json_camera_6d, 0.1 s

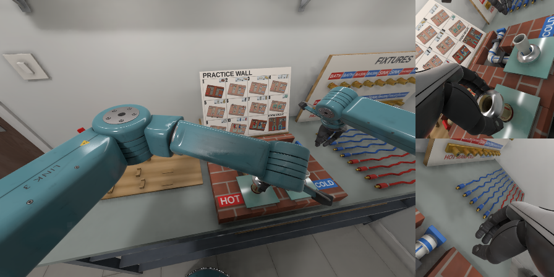R 446 18 545, 0 73 68, 96 -19 21, 11, tips 16 34 124, 24 60 125, 7 60 125. L 167 123 427, -2 73 68, -35 64 -69, 51, tips 16 -13 124, 23 -79 125, 6 -79 126. Base. Head 0 43. Camera 507, 0 -73 -68
{"right": {"position": [0.446, 0.018, 0.545], "rotation": [-0.281, -0.652, 0.704, 0.960, -0.192, 0.205], "gripper": 0.011, "thumb": [0.016, 0.034, 0.124], "index": [0.024, 0.060, 0.125], "middle": [0.007, 0.060, 0.125]}, "left": {"position": [0.167, 0.123, 0.427], "rotation": [0.938, 0.253, -0.238, -0.346, 0.636, -0.690], "gripper": 0.051, "thumb": [0.016, -0.013, 0.124], "index": [0.023, -0.079, 0.125], "middle": [0.006, -0.079, 0.126]}, "base": [0.000, 0.000, 0.000], "head": [-0.002, 0.751]}

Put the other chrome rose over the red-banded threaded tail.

{"right": {"position": [0.447, 0.018, 0.544], "rotation": [-0.281, -0.652, 0.704, 0.960, -0.192, 0.205], "gripper": 0.011, "thumb": [0.016, 0.034, 0.124], "index": [0.024, 0.060, 0.126], "middle": [0.007, 0.060, 0.125]}, "left": {"position": [0.167, 0.133, 0.436], "rotation": [0.938, 0.258, -0.233, -0.346, 0.634, -0.691], "gripper": 0.037, "thumb": [0.016, -0.019, 0.124], "index": [0.023, -0.076, 0.125], "middle": [0.006, -0.076, 0.125]}, "base": [0.000, 0.000, 0.000], "head": [-0.001, 0.751]}
